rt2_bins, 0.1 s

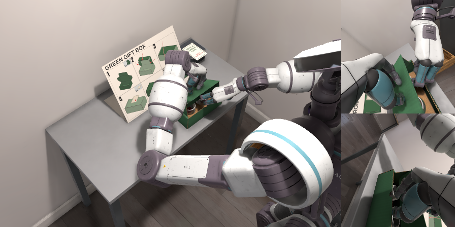R 551 -139 900, 59 2 -81, 26 94 21, 26, tips 20 36 154, 30 81 155, 6 82 155. L 618 -99 954, 0 8 -100, -8 99 8, 25, tips 21 -35 154, 30 -79 153, 6 -81 154. Camera -141 754 2224, 45 -42 -79, -68 -74 0

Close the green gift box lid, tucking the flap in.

0 121 122 130 123 126 131 197 128 128 128 128 128 128 128 128 128 126 128 123 128 128 128 199 128 128 128 128 128 128 128 128 128
